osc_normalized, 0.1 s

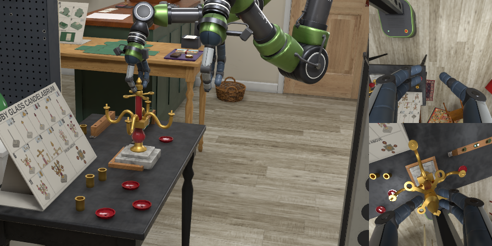R 666 -10 1014, -5 -11 -99, -23 -97 12, 30, tips 0 -23 144, 12 23 146, -12 23 146. L 343 524 1186, 1 -3 -100, 9 100 -3, 34, tips 0 26 146, 12 -25 146, -12 -25 147. Base. Camera 170 1724 1491, 18 -93 -32, -98 -20 3

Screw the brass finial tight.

[-0.003, 0.005, -0.001, -0.014, 0.002, 0.348, 0.46, 0.000, 0.000, 0.000, 0.000, 0.000, 0.000, 0.000, 0.000, 0.000, 0.000, 0.000, 0.000, 0.000, 0.000, 0.000, 0.46, 0.000, 0.000, 0.000, 0.000, 0.000, 0.000, 0.000, 0.000, 0.000, 0.000, 0.000, 0.000]
